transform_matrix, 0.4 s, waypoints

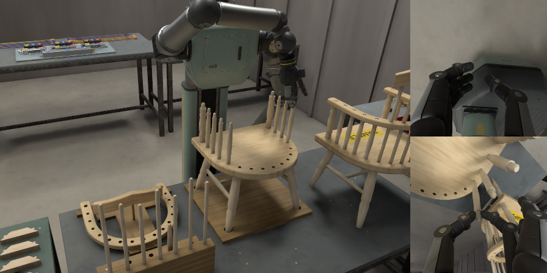R 406 180 1028, 13 22 -97, -67 74 8, 6, tips 0 -13 144, 23 78 145, 0 10 146, -23 86 142. L -140 296 322, 0 -2 -100, 100 1 0, 20, tips 0 20 145, 23 -18 146, 0 -18 146, -23 -18 146. Base. Camera 1491 -552 1566, -83 29 -48, 32 95 3
right matrix: -0.732 -0.668 0.133 0.406 -0.635 0.740 0.223 0.180 -0.247 0.078 -0.966 1.028; gripper: 0.006; thumb: 0.000 -0.013 0.144; index: 0.023 0.078 0.145; middle: 0.000 0.010 0.146; ring: -0.023 0.086 0.142
left matrix: -0.013 1.000 0.002 -0.140 1.000 0.013 -0.023 0.296 -0.023 0.002 -1.000 0.322; gripper: 0.020; thumb: 0.000 0.020 0.145; index: 0.023 -0.018 0.146; middle: 0.000 -0.018 0.146; ring: -0.023 -0.018 0.146
base: 0.000 0.000 0.000

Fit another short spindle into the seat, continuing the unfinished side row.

right matrix: -0.736 -0.663 0.138 0.406 -0.627 0.744 0.231 0.180 -0.256 0.083 -0.963 1.023; gripper: 0.000; thumb: 0.000 -0.005 0.142; index: 0.023 0.077 0.145; middle: 0.000 -0.001 0.142; ring: -0.023 0.089 0.140
left matrix: -0.004 1.000 0.000 -0.140 1.000 0.004 -0.023 0.295 -0.023 0.000 -1.000 0.322; index: 0.023 -0.018 0.147; middle: 0.000 -0.018 0.147; ring: -0.023 -0.018 0.147
